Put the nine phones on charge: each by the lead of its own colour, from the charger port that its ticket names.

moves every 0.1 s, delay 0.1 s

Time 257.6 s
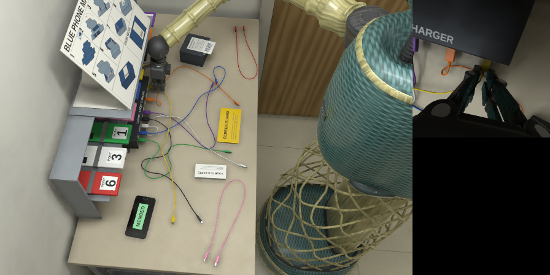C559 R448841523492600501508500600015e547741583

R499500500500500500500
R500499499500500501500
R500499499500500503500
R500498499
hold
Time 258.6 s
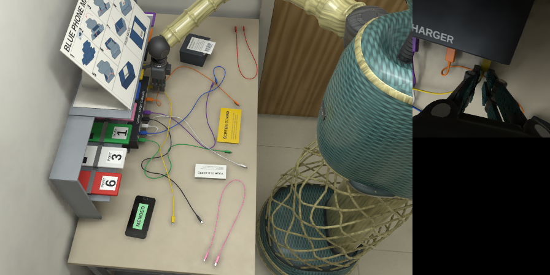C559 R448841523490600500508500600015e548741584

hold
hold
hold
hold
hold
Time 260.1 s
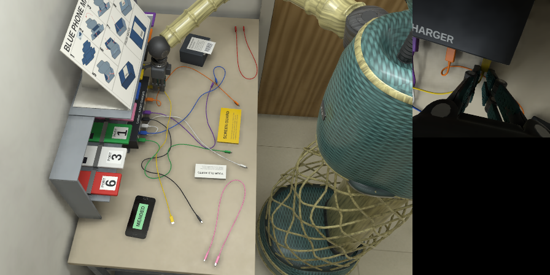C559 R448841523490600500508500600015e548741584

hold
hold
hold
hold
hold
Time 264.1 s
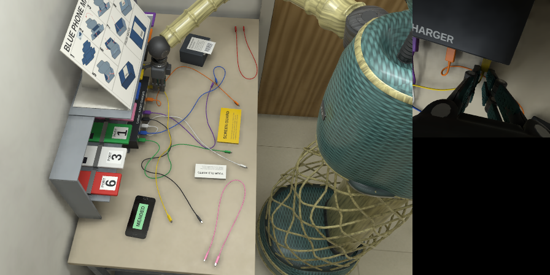C559 R448841523490600500508500600015e548741584

hold
hold
hold
hold
hold
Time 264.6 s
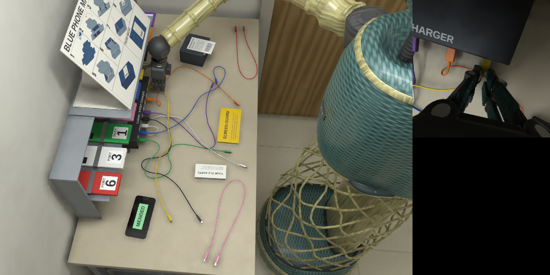C559 R448841523490600500508500600015e548741584

hold
hold
hold
hold
hold
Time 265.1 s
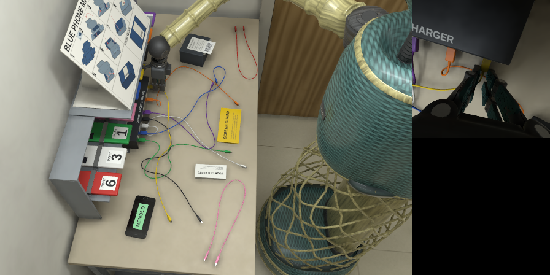C559 R448841523490600500508500600015e548741584

hold
hold
hold
hold
hold
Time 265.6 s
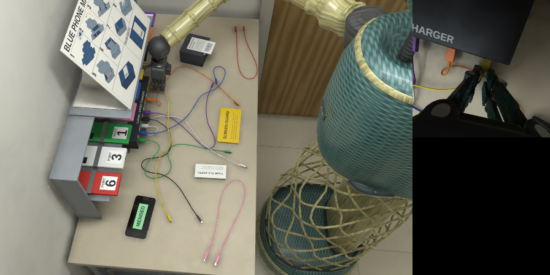C559 R448841523490600500508500600015e548741584

hold
hold
hold
hold
hold
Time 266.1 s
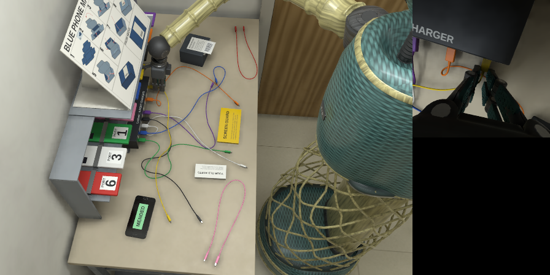C559 R448841523490600500508500600015e548741584

hold
hold
hold
hold
hold
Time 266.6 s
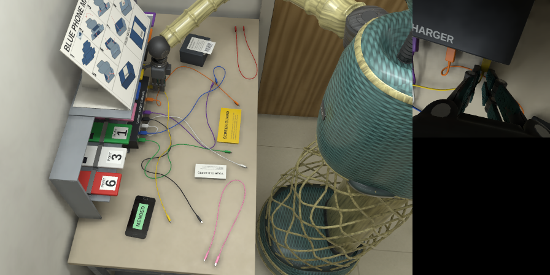C559 R448841523490600500508500600015e548741584

hold
hold
hold
hold
hold
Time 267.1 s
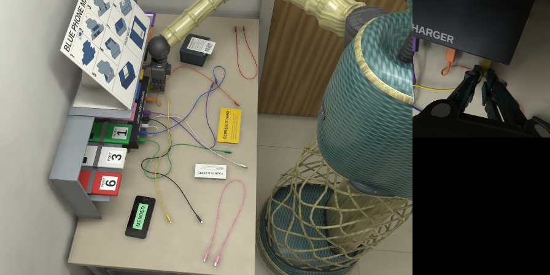C559 R448841523490600500508500600015e548741584

hold
hold
hold
hold
hold
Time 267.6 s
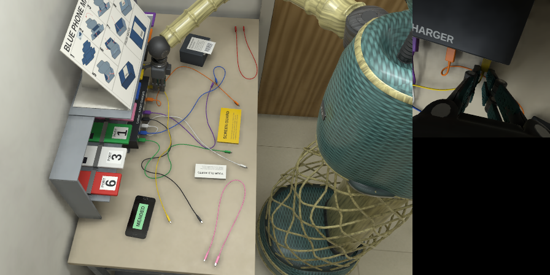C559 R448841523490600500508500600015e548741584

hold
hold
hold
hold
hold
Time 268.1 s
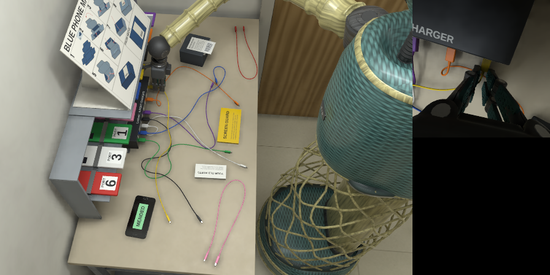C559 R448841523490600500508500600015e548741584

hold
hold
R501499499
hold
hold
hold
R500499499
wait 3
R500499499500500500510
R500499499500500500508
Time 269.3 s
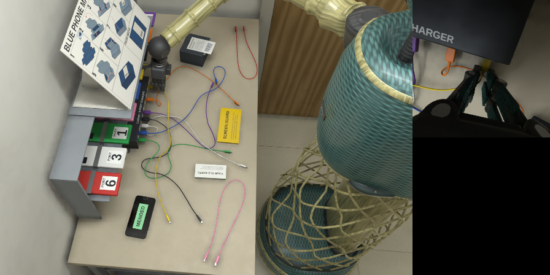C559 R448841523490600501508500600016e548741584

hold
R501499500
R502498500
R505496499
R509495498
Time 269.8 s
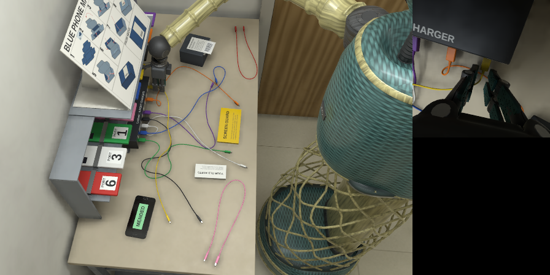C559 R449841523490600500508500600023e548741584

R515492498
R522489498
R527487494500499500500e519495513
R530487490500497500540e517496511
R527489481500493500540e511497507
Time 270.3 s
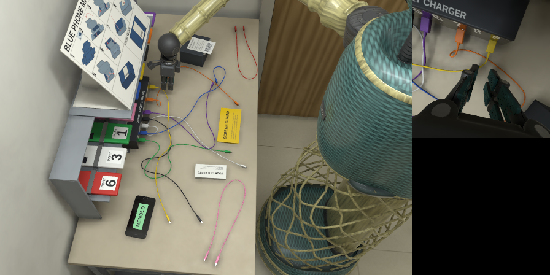C559 R460835521489599500507500600023e555738589

R521492471500488499540
R512494460501482498522
R505496451501478498500e475501484
R501498446501476499500e470505479
R500499445501476499500e468503477
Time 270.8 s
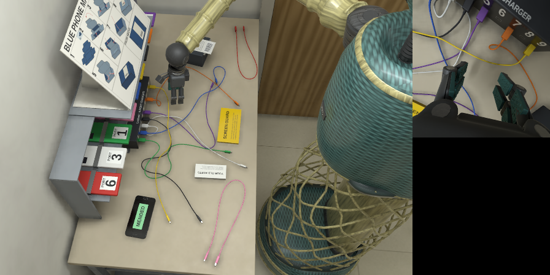C559 R468832501491600499476499597066e552737587

R499498444501476499500e465501473
R499498444501475499500e465503470
R498499444501475499500e466502469
R498499444500475499500e466503466
R497498443501475499500e466501464
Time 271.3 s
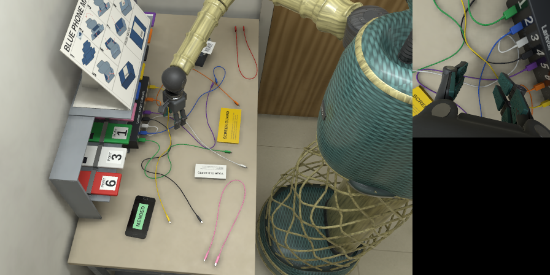C559 R467831471494600497435498576066e533738572

R497498443501476499500e466502460
R497498442501476500500e467499458
R497498442501475500500e469501456
R496498442501475500500e470500453
R496499441501476500500e472501451
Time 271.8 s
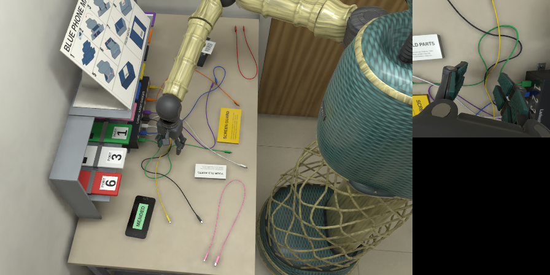C559 R465831439497600497407498537066e515739549

R496498441501476500500e474500449
R497498440501475500500e477502448
R496498440501475500500e479503445
R496499440501476500500e481500443
R496499441501477501500e485502445
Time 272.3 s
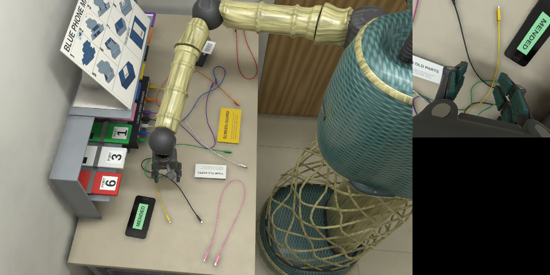C559 R463830407499600499400499491066e501740520

R497501443501478501500e488503445
R498506453501481501500e492505453
R498510465500486501500e496507466
R498513479500491501500e499509479
R499514491
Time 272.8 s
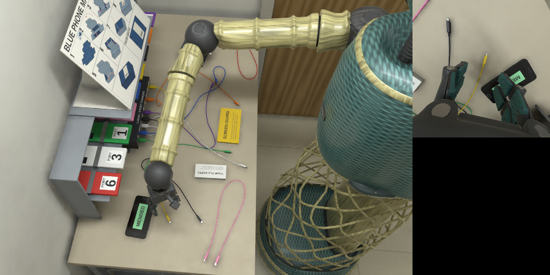C559 R462833381498600500410498457066e495742493

R500510497
R500505500499500500500
hold
R500500501500500500500
hold
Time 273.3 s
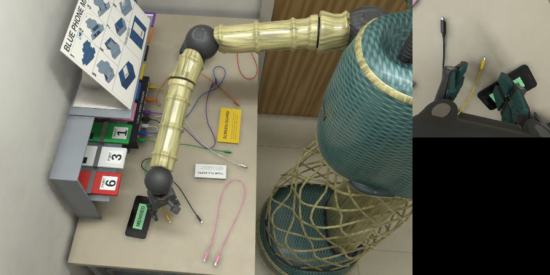C559 R461837380498600500411498455066e495744490

hold
hold
R500500500
hold
R500500500
R500500501
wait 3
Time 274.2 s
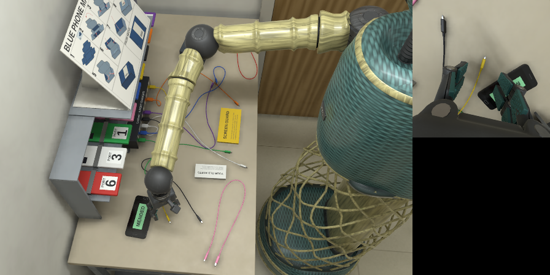C559 R461837380498600500411498455066e495744490

R500501499502500501460
R501503499504500502460
R502506498507500503460
R503507497510500503468
R503506497509500503500
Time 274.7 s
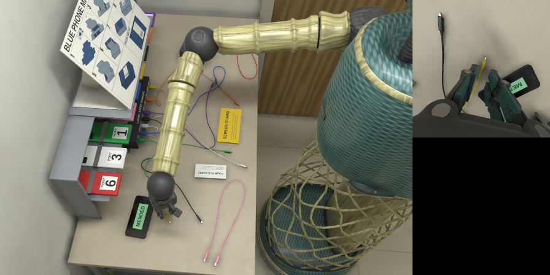C559 R462839380495600508411499455019e495743486

R502504498506500503500e500501487
Re500503494
R501501500
hold
hold
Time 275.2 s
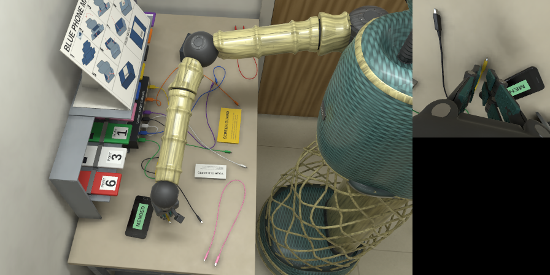C559 R462841379492598515411499455016e495742480

hold
hold
R500501500
R500503500
R500504500
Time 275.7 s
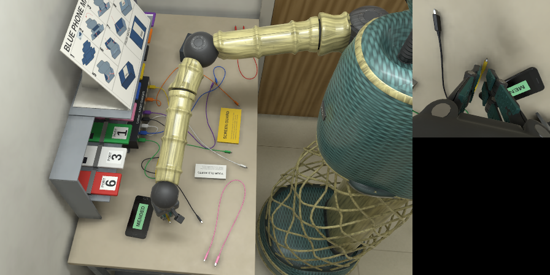C559 R463841379492598515411499455016e495742480

R500504500
R500504500
R500504500500500499500
R500504500
R500504500
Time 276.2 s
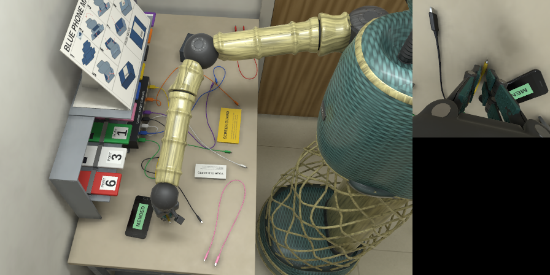C559 R462843379493599515411500455016e495743479

R501504500
R501503500
R500502500
R500502500
R500502500
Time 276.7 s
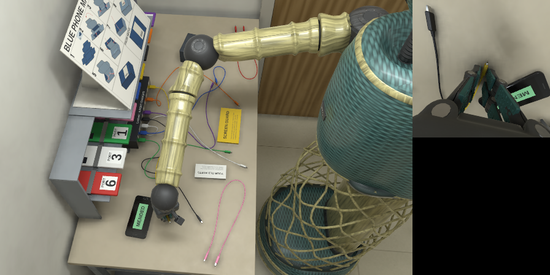C559 R463845379493599515411500455016e495744479

R500502500
R500502500
R500503500
R500500500
hold
hold
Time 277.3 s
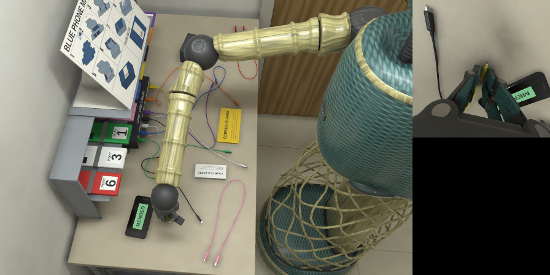C559 R462846379493599515411500455016e495744479

hold
hold
hold
R500500500500500501484
hold
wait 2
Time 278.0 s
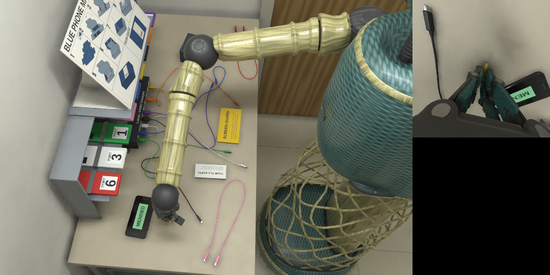C559 R463846379492598515411499455006e495744479

hold
hold
R501497501
R501494502
R501489504
R502486506501499500500
